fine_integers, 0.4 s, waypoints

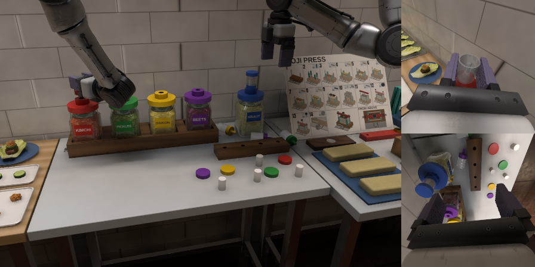R 160 -61 299, -1 1 -100, -98 17 1, 94. L 426 476 236, 89 45 1, 45 -89 0, 35. Base. Camera -581 598 515, 79 -43 -44, -47 -88 0
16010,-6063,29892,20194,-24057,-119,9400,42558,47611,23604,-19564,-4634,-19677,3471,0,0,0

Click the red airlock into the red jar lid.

16025,-6043,29894,20196,-24058,-120,9400,42554,47605,21763,-19548,-4622,-19681,2468,6,0,2
